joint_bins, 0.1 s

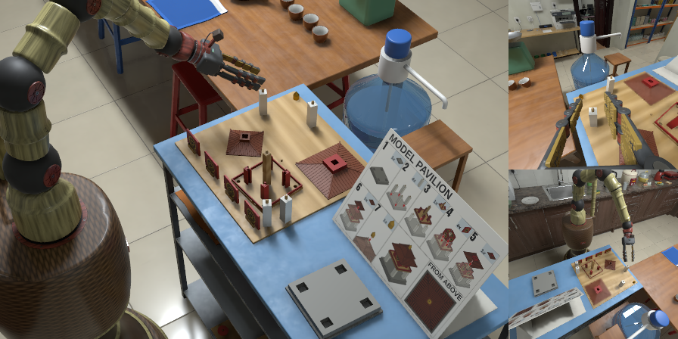R joints -34 7 49 86 -98 41 -46, 691 224 159, 80 -25 -54, -30 -96 0, 46. Torso joints 168. Camera 22 -1242 1507, 28 62 -73, 91 -42 -1

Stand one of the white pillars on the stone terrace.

127 129 130 127 126 129 131 89 128
